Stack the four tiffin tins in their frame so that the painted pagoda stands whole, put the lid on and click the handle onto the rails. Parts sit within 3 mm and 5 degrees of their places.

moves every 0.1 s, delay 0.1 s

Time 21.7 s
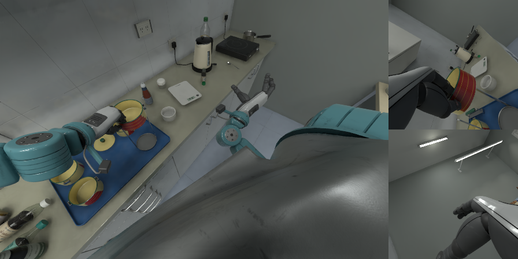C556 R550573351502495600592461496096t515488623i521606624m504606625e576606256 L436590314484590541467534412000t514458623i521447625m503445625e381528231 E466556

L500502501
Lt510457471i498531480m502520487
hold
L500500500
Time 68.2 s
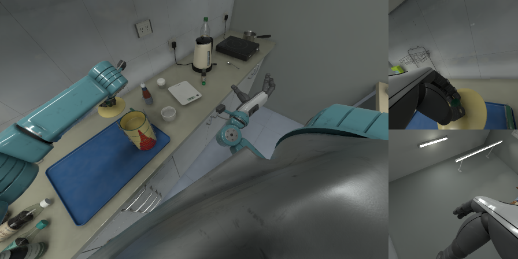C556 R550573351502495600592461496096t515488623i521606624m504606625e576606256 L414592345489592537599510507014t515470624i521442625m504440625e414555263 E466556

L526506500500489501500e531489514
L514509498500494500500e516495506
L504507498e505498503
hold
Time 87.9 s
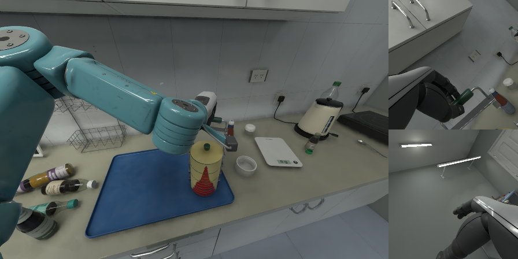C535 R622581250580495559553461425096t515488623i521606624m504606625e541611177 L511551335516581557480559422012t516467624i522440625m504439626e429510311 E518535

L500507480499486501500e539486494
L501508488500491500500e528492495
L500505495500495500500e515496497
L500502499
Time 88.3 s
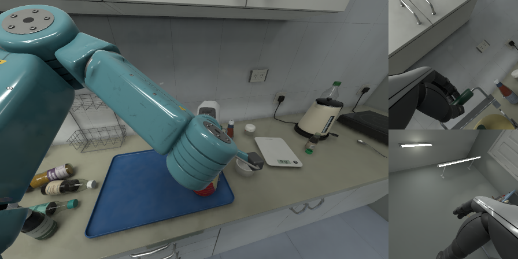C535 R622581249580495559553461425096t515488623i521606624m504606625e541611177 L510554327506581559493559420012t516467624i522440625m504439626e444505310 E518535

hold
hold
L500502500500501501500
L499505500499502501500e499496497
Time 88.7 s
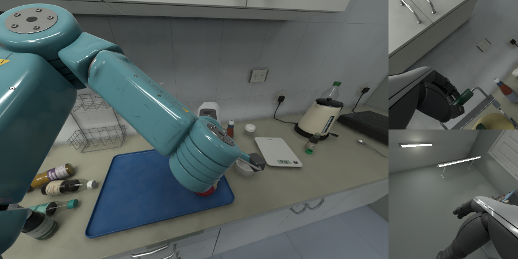C535 R622581249580495559553461425096t515488623i521606624m504606625e541611177 L510554327505581559494559419012t516467624i522440625m504439626e446504309 E518535

L499507500e500493496
L500506500e501494497
L500506500e503495497
L500505500e503494496
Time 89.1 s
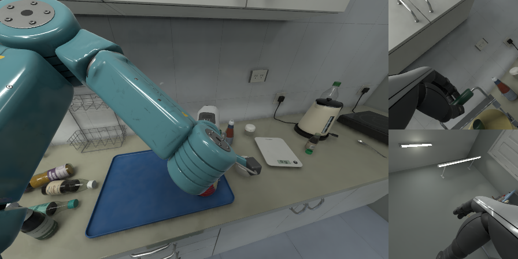C535 R622581250580495559553461425096t515488623i521606624m504606625e541611177 L510557327505581558492558419012t516467624i522440625m504439626e446503308 E518535

L500502500
hold
hold
L500503500500501500500t503468485i498519492m501512494e500498499
L500506500t506454473i498529485m501518491e503496497
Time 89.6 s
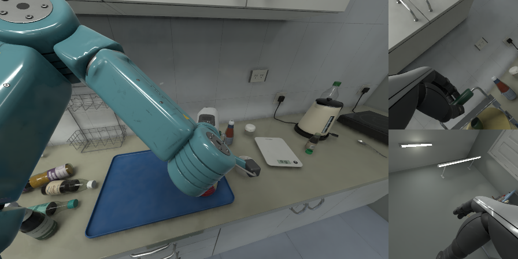C535 R622581249580495559553461425096t515488623i521606624m504606625e541611177 L510558327505581558492558419012t516467624i522440625m504439626e447501307 E518535

L500507500t507453470i498531483m501519490e506496496
L500508500t507453470e507497497
L500510500i499532483m503519490
L499513500m505520490
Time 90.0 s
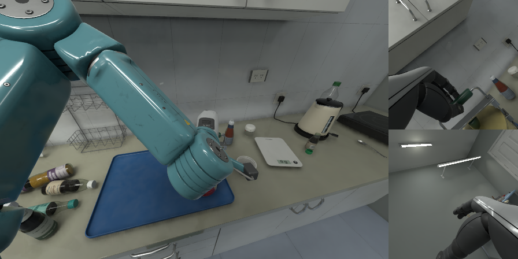C535 R622581250580495559553461425096t515488623i521606624m504606625e541611177 L510560327506581559491559420010t515465624i520439625m500440625e448500306 E518535

L499516500t507454471
R500500501 L499518501t507455471m504519491
L499517501
hold
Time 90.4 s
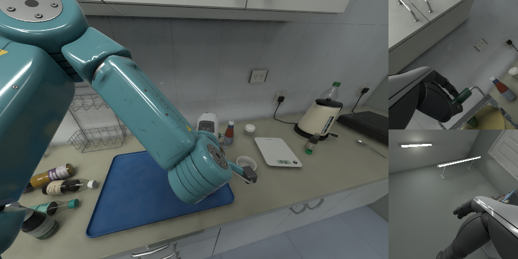C535 R622581250580494559553461425096t515488623i521606624m504606625e541611177 L510561327506580560492560421010t515463623i520437625m500438626e450501307 E518535

hold
hold
Lt505468478i498526485
Lm498510495
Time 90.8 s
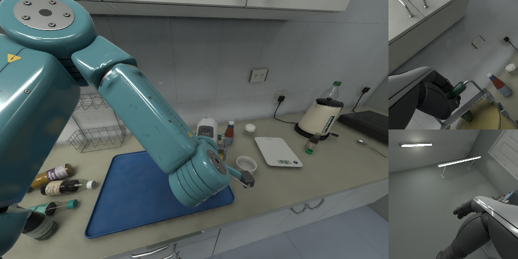C535 R621581249580495559553461425096t515488623i521606624m504606625e541611176 L510566327505581558491558419000t516452619i521445623m507448622e451502307 E518535

L500497501t506468478
L500496504t506467477i498526486m498511495
L500495504
L500494504t506466476m499511494
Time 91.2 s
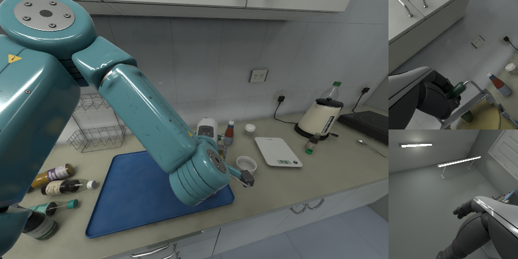C535 R621581249580495559553461425096t515488623i521606624m504606625e541611177 L510566328505582558491558419000t516452619i521446623m506449622e450503308 E518535

Li498528485
Lt507465476
L500497499
Lt506464475
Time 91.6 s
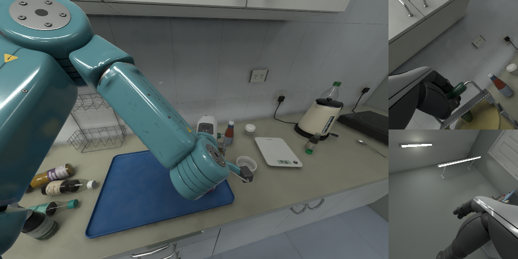C535 R622581249580495559553461425096t515488623i521606624m504606625e541611177 L510565329505581558491558419000t516452619i521446624m506450622e449502308 E518535

hold
hold
hold
Lt506464474
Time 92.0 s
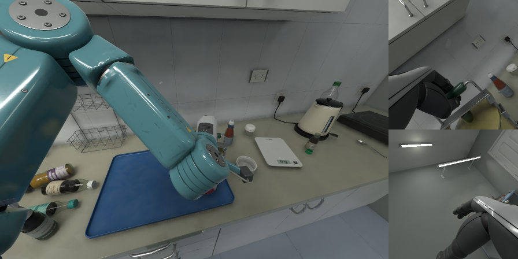C535 R622581249580495559553461425096t515488623i521606624m504606625e541611177 L510565329505581558491558419000t516452620i522445624m506450622e449502308 E518535

hold
hold
L500499499
L501500500t505469479i498523488m499509495
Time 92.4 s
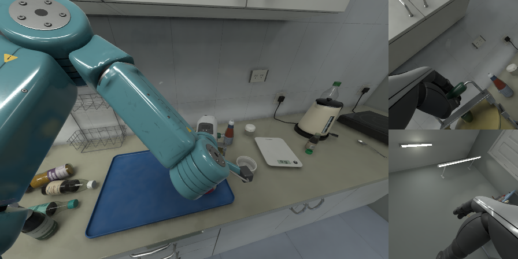C535 R622581249580495559553461425096t515488623i521606624m504606625e541611177 L510565329505581558491558419000t516452620i522445624m506450622e449502308 E518535

Lt504474485i498519491m499506497
Lt502479489i498515494m498504498
Lt502482491i499513495m498503498
Lt502483492i499512495m499503498
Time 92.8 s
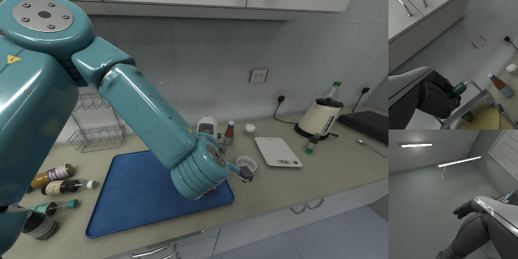C535 R622581249580495559553461425096t515488623i521606624m504606625e541611177 L510565329505581558491558419000t516453620i521445624m505450623e450503308 E518535

Lt502485493i500512495
Lt502487495i500510497m500502499
Lt501494498i500504499m500501500
Lt500500499i500499500m500500499
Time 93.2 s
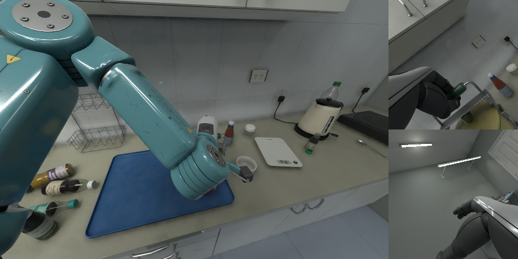C535 R622581249580495559553461425096t515488623i521606624m504606625e541611177 L510565329505581558491558419000t515453621i521444625m504450623e450503308 E518535

Lt500501499m500499499
Lt500501499i500499499m500498499
Lt500501500i500498500m500498500
Lt500503500i500496500m500496500
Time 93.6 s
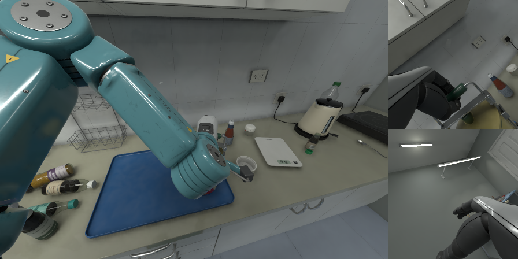C535 R622581250580495559553461425096t515488623i521606624m504606625e541611177 L510565330506581558491558419000t515456621i521443625m504447622e449503308 E518535

Lt500514502i500490500m500486501
Lt500525503i500485501m500480502
Lt500524503i500483501m501475501
Li500489501m501481501
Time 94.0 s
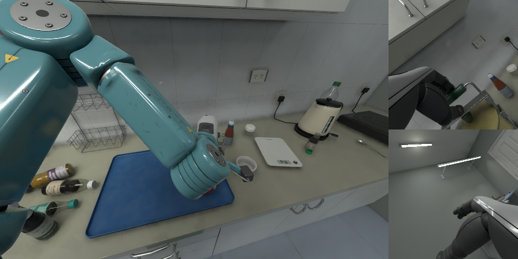C535 R622581250580495559553461425096t515488623i521606624m504606625e541611177 L510565329506581558491558419025t515471623i521431625m504431624e449503308 E518535

Li500495500m500493501
Lm500502500
hold
Lm500503500
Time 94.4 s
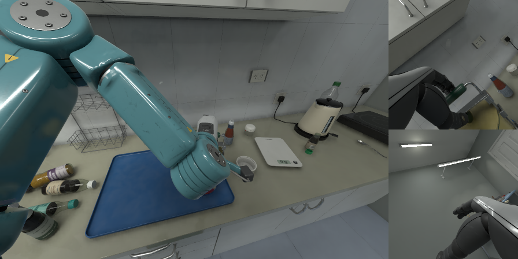C535 R622581250580495559553461425096t515488623i521606624m504606625e541611177 L510565329505581558491558419046t515483624i521423626m504421625e449502308 E518535

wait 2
L499496497
L499491493
L499486490e499488491
L499484488e500481486
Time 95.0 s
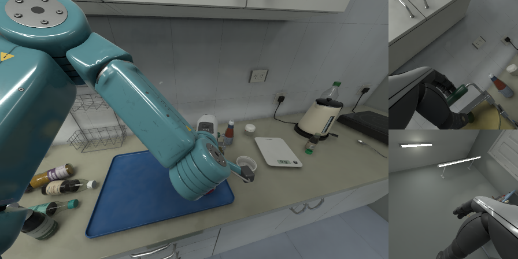C535 R622581250580495559553461425096t515488623i521606624m504606625e541611177 L510563328505581558491558419046t515484624i521423626m504422625e449502307 E518535

L499483488e499478483
L499483490500502500500t500498500i500503500m500503500e494483486
L499488497500507500500t500495500i500505500m500505500e482491494
L498492503500511499500i500505500m500505500
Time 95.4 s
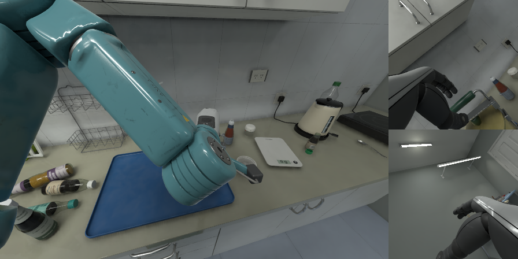C535 R621581249580495559553461425096t515488623i521606624m504606625e541611177 L509556323506581558490558419045t515483624i521423626m504423625e448494301 E518535

L498497504500508499500t500496500m500504500
L499499501t500496500i500503500m500501500
Lt500499500i500501500m500501500
Lt500496499i500504499m500502499
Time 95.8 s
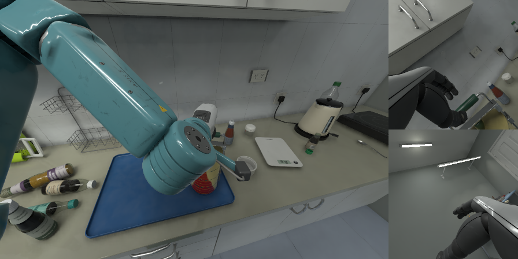C535 R622580249580494559553461425096t515488623i521606624m504606625e541611177 L509554324513581557482558421035t515478624i521428626m504428625e441493301 E518535

L500500501t499500500i500499500m500501500
L500503503t500501500i500499500
L501507506501499500500
L501510508501498500500
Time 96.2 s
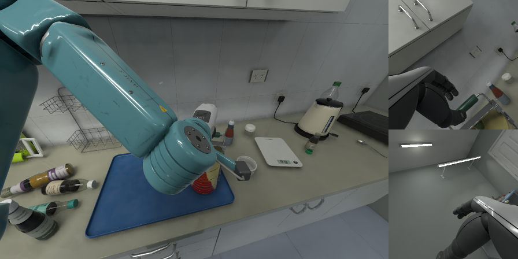C535 R622581249580495559553461425096t515488623i521606624m504606625e541611177 L509554324513581557482558421033t515477624i521429625m504429625e441494302 E518535

L501512509500497500500
L501511508
L501509507500498500500
L501505504
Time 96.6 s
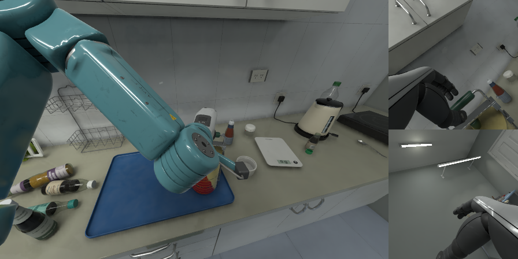C535 R621581249580495559553461425096t515488623i521606624m504606625e541611177 L510559328511581558485559421034t515478624i521429625m504429625e443497304 E518535

hold
hold
Lt500498500i500503500m500503500
Lt500496500i500505500m500505500
hold
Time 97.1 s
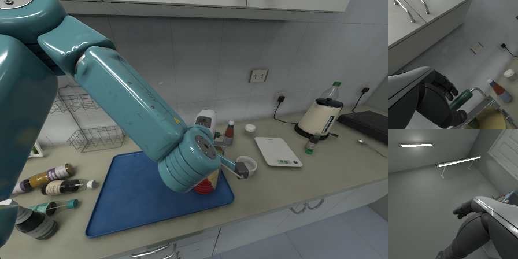C535 R621581249580495559553461425096t515488623i521606624m504606625e541611177 L510560329510581558486559421032t515477624i521430625m504430625e445498305 E518535

Lt500496500i500505500m500505500
Lt500497500i500505500m500505500
Lt500497500i500505500m500505500
Lt500497500i500505500m500505500
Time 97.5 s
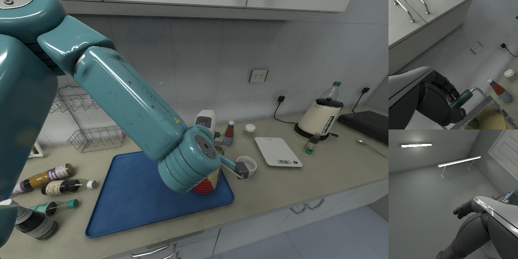C535 R621581249580495559553461425096t515488623i521606624m504606625e541611177 L510560329510581558486559421021t516473624i521436625m504437625e445498305 E518535

Lt500496500i500505500m500505500
Li500501500m499500500
Lt500496500m500499499
Lt500498500i500504499m500503499
Lt500491497i500510497m500506498
Lt501485495i499515495m500509497
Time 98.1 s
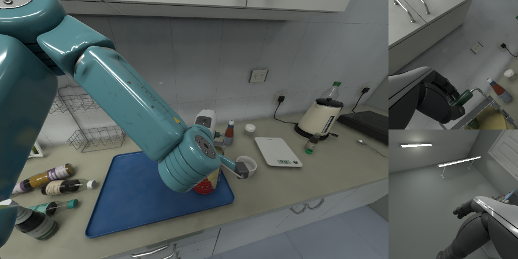C535 R621581249580495559553461425096t515488623i521606624m504606625e541611177 L510560329510581558486559421014t516469624i521440626m504439625e444498305 E518535

Lt501482494i499514495
Li499514495m501508497
hold
Lt502482494
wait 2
L500498500
L500497500
L500497500
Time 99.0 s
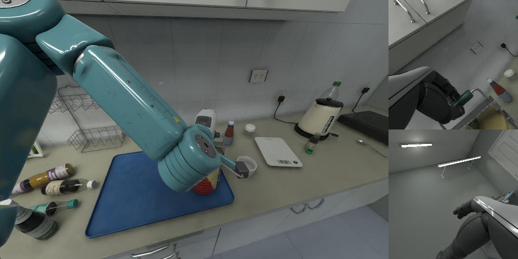C535 R621581249580495559553461425096t515488623i521606624m504606625e541611177 L510560329510581558486559420012t516469624i521441625m505441625e444497305 E518535

L500497500
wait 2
L500499500
L500501499t501485495i500509497m500504498
Lt500495499i500503499m500501500e502497498
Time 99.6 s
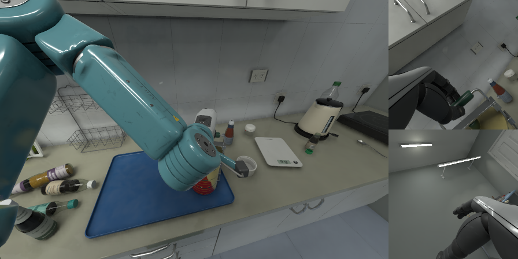C535 R621580249580495559553461425096t515488623i521606624m504606625e541611177 L510560329510581558486559421012t516470624i521442625m505442625e444497305 E518535

Lt500501500i500499500m500499500
Lt500502500m500499500
L500501500t500502500i500498500m500498500
Lt500502500i500498500m500498500
Lt500505500i500493500m500493500
Lt500507500i500489500m500490500
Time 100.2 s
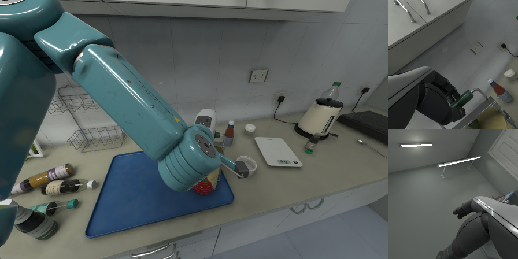C535 R622581249580495559553461425096t515488623i521606624m504606625e541611177 L510560329510581558486559421018t515472624i521439626m504439626e445497304 E518535

Lt500505500i500491500
hold
hold
hold
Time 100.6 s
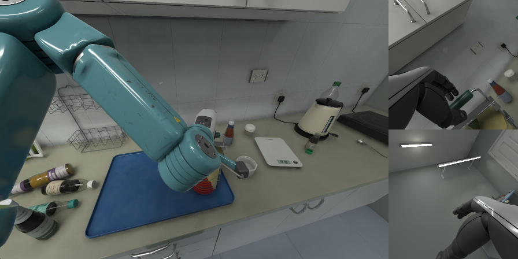C535 R621581249580495559553461425096t515488623i521606624m504606625e541611177 L510560329510581558486559421034t515478624i521429626m504429626e445497304 E518535

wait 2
L499494496
L498488492
L496481489
L493476491
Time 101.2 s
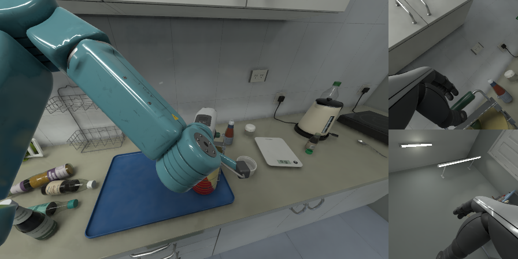C535 R621581249580495559553461425096t515488623i521606624m504606625e541611177 L510558327510581558486559421034t515478624i521429626m504429626e444495303 E518535

L486475502
L478476515e458495491
L473477525e451500490
L471476528
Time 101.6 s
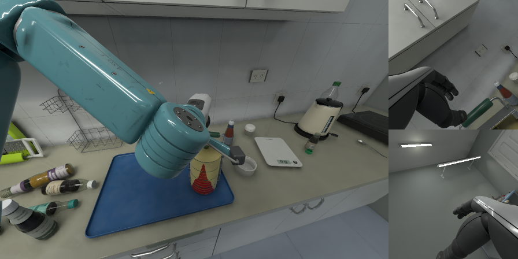C535 R621581249580494559553461425096t515488623i521606624m504606625e541611177 L504548328510581558486559420034t515478624i521429626m504429626e432492300 E518535

L472476527e451516495
L474477525e457520498
L480483520
L486489514
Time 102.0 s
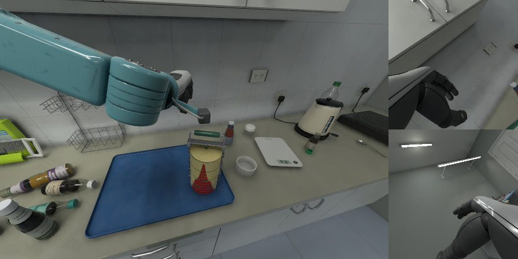C535 R622580249580494560553461425096t515488623i521606624m504606625e541611177 L492538339510581558486559420034t515478624i521429626m504429626e412498297 E518535

hold
L498498502
L500500500
hold
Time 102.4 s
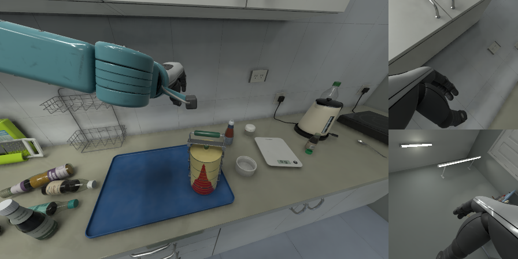C535 R622581250580495559553461425096t515488623i521606624m504606625e541611177 L489535343510581558486559420034t515478624i521429626m504429626e407500296 E518535

hold
hold
hold
hold
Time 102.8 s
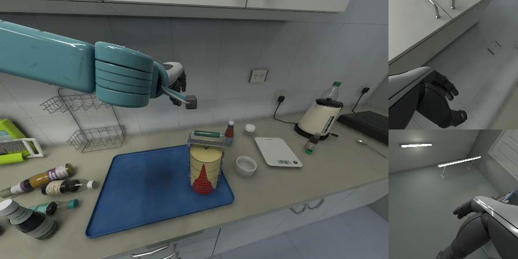C535 R622581250580495559553461425096t515488623i521606624m504606625e541611177 L489535343510581558486559420034t515478624i521429626m504429626e407500296 E518535

hold
hold
hold
hold
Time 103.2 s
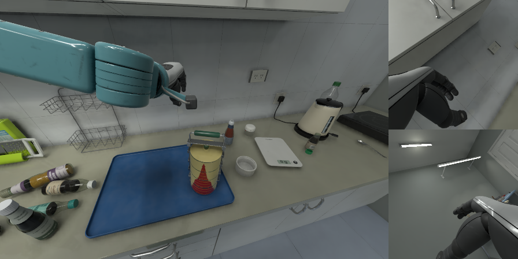C535 R622581250580495559553461425096t515488623i521606624m504606625e541611177 L489535343510581558486559420034t515478624i521429626m504429626e407500296 E518535

done
